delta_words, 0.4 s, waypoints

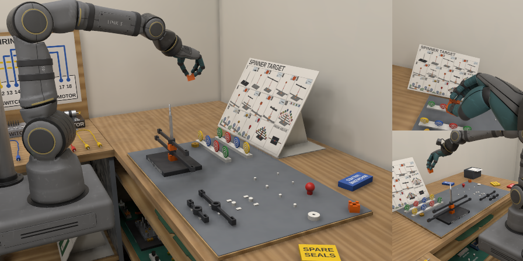R -26 208 1301, -2 85 53, 99 -5 13, 9, tips 12 29 104, 20 48 104, 5 53 105. Base. Camera 487, -1 29 96, 100 4 0

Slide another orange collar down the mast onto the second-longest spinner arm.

R left 55 down 34 near 74 tipnear 1 ccw 14 tipleft 3 close 9t502515494i499496498m500493497 B500500500
